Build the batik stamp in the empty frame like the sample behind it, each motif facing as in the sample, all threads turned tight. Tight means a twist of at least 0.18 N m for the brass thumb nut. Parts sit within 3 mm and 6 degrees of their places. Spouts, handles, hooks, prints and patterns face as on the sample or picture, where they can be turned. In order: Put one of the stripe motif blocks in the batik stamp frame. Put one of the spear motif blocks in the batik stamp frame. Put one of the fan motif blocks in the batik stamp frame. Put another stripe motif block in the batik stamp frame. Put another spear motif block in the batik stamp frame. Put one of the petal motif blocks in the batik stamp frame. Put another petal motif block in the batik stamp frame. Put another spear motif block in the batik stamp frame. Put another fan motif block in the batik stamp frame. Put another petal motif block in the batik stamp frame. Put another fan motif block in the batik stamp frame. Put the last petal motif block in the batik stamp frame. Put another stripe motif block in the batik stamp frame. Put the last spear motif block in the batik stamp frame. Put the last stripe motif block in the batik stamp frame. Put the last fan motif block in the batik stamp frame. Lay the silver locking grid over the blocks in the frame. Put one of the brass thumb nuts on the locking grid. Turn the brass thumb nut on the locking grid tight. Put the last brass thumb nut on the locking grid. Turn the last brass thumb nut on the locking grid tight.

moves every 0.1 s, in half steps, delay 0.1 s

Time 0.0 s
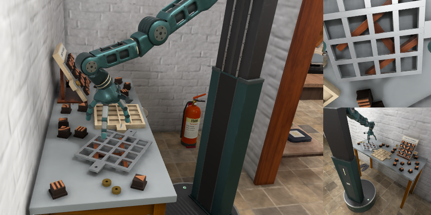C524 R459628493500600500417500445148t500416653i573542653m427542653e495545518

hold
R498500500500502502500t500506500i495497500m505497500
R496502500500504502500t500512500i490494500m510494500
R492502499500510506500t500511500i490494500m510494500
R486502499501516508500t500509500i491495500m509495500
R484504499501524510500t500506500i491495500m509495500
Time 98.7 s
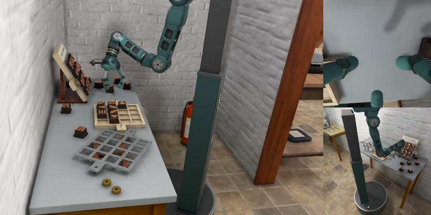C524 R442639625505600498543500590061t500462652i533519652m466520653e505601618

R479506594503532504500
R482510580503528504500
R487518559503520504500
R493524539504514502500
R496524520
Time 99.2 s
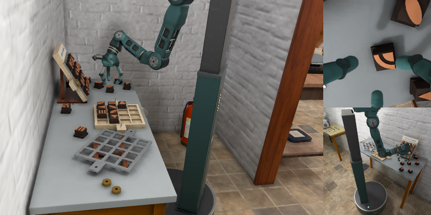C524 R437642646501600499564500577061t500462652i533519652m466520653e502600624

R497518508
R500510502500500502500
hold
hold
hold
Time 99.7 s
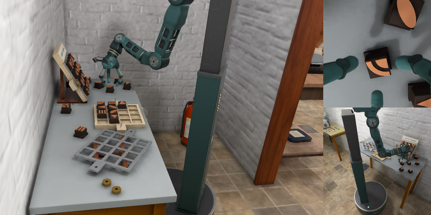C524 R437645648500600500566500576061t500462652i533519652m466520653e502600625

R498510498502504500500t500505501i495497500m505497500
R496520498502506500500t500510501i490494500m510494500
R498528500t500511500m510494500
R500528500500502500500t500504498i495497498m506497498
R500524500t500502500i499499500m502499500
R500518500t500503499i497498499m503498499
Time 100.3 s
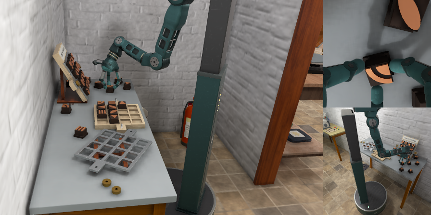C524 R436650647500600501568500574040t500471652i525514652m475514653e503600624

R500510500t500508498i491495497m508495497
Rt500512496i486492494m515492494
Rt500513496i485491494m515491494
hold
R500500500t500512496m513492494
R500494500t500511496i487492495m512493495
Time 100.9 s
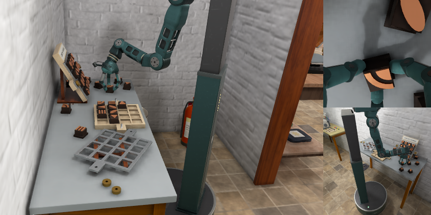C524 R436652647500600501568500573037t500473652i523513652m477513652e503600624

R500486500t500510496i488493495
R498470502t500507498i492495497m507496497
R493458505i493495497
R481458520502500502500t500507498
R470464535505500505500i493496498
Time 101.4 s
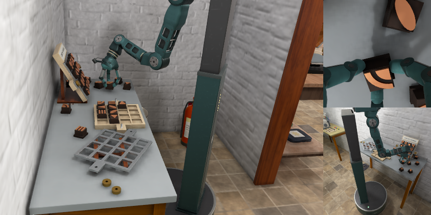C524 R436646648500600501568500573038t500472652i524514652m477513652e502600624

R454470551509500507500
R444474562511500507500
R436478567513500510500
R431482570515498510500
R431486568515498510500
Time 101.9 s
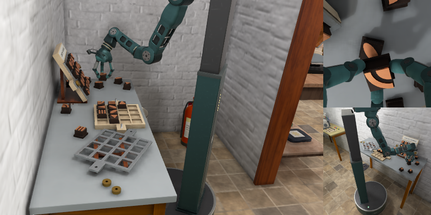C524 R422639663493599510568498573038t500472652i524514652m477513652e492596632

R432486564515498510500t500508497i491494496m508495497
R439490557515496508500t500509497i490493496m509494496
R446490546515492508500i490493496m510494496
R462492534515490506500i490493496
R475494521514484502500t500508497i492494497m508495497
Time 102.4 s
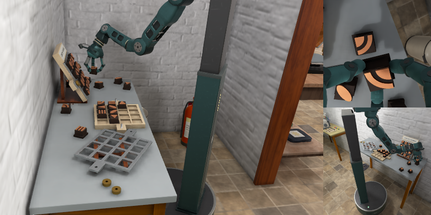C524 R406636678485597522565493576038t500472652i524514652m477513652e480587640

R489498511513454492500t500507498i494495498m506496498
R496500503517420480500i494495498m506496498
R500498500517402474500i493495497m507495497
R500498498518398472500t500508497i491494496m508494496
R500498500518398472500t500509497i490493496m510494496
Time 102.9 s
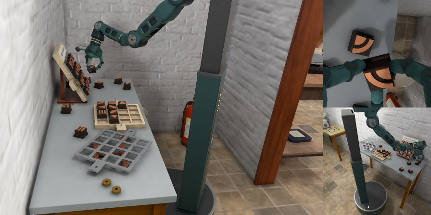C524 R404636680484595526512476596038t500472653i524514652m477513652e472579645

R498498500518396472500i490493496m510493496
R498498498516396472500i490493496m510494496
R500500498516398472500i490493496m510494496
R500500498518398472500i490493496
R500500498518398472500i490493496
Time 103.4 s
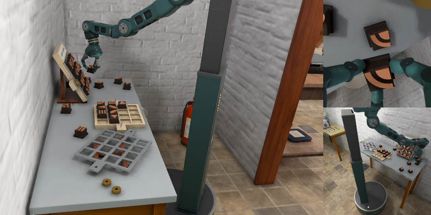C524 R404636680484595525427471561037t500472652i523514652m477513652e459566646

R500498498518398472500i490493496m509493496
R500498500517398474500i490493496m509493496
R500500500517396474500i491493496m509493496
R500500500519398472500i491493496m509493496
R500500500519398472500i491493496m509493496
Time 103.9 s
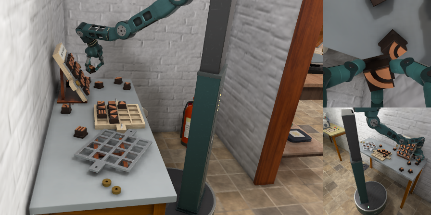C524 R404635680483595524404490474037t500472652i524514652m477513652e457568638

R500500498519398472500i491493496m509493496
R502502498518396472500i491493496m509493496
R502500498518396472500i491493496m509493496
R502500500519398474500i491492496m509493496
R502500500519404476500t500510496i491492496m509493496
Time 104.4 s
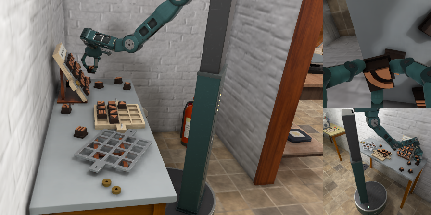C524 R404635680484596525463517409038t500472652i524514652m477513652e468582630

R506500499516432482500i491492496m509493496
R515498494513462490500i491492496m509493496
R537498474511474493500t500509497i491492496m509493496
R560498455511472491500t500506498i494494498m506495498
R576498437507470489500t500507498i494494498m506495498
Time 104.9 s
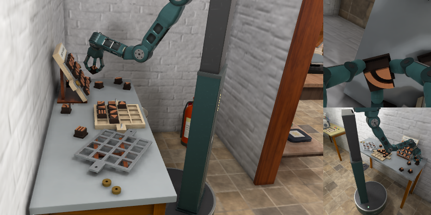C524 R409635677484594529512531406037t500472652i524514652m477513652e481592625

R583498427504470486500t500508497i492493497m507494497
R581500417500470486500t500509497i491492496m509493496
R573502412495470487500i491492496m509493496
R566504407494472487500i491492496m509493496
R566504405494474487500i491492496m509493496
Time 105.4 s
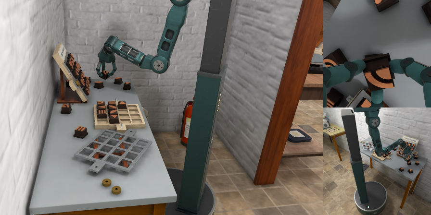C524 R429635657486595526540530413038t500472652i524514652m477513652e505601615

R566502405492474487500i491492496m509493496
R566502405491476489500i491492495m509493496
R566504405489476489500i491492495m509493496
R566504405489476489500i491492496m509493496
R564504405489476489500i491492496m509493496
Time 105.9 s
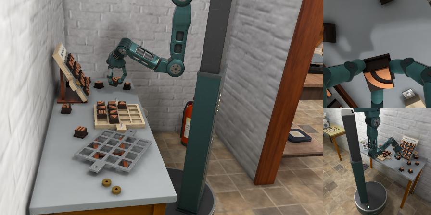C524 R446635632491598518561520423037t500472652i523513652m477513652e523603612

R562504403487478490500i491492496m509493496
R562506403487478490500t500510497i491492496m509493496
R562506403487478490500i491492496m509493496
R560508405487478490500i491492496m509492496
R557512410487480492500i491492496m509492496
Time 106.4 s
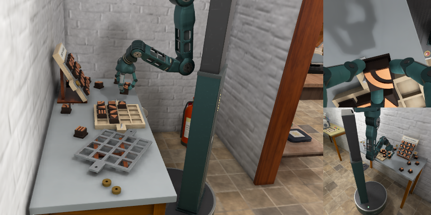C524 R463636608496600508577508437037t500472653i523514652m477513652e534602618

R550516421489482493500i491492496m509492496
R542518435491486495500i491492496m509492496
R528528455493492495500i491492496m509492496
R515536474494496497500i491492496m509492496
R505532489t500508497i493493497m507494497
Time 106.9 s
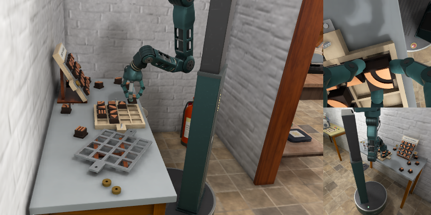C524 R473642592500600501585501447037t500472653i523514652m477513652e535601625

R502520496t500507498i495494498m505495498
R500510500t500507497i495494498m505495498
Ri495494498m505495498
Ri495494498m505495498
Ri494494498m505495498
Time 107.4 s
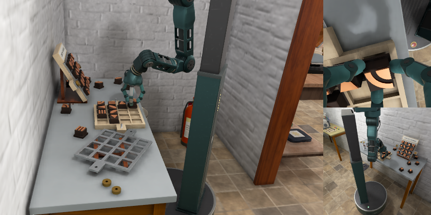C524 R474646591500600500585500447038t500472652i524514652m477513652e536600626

Ri494494498m505495498
R500500500500498500500i494494498m505495498
R500504500i494494497m505495498
R500510500i494494497m505495498
R500514500i494494497m505495498
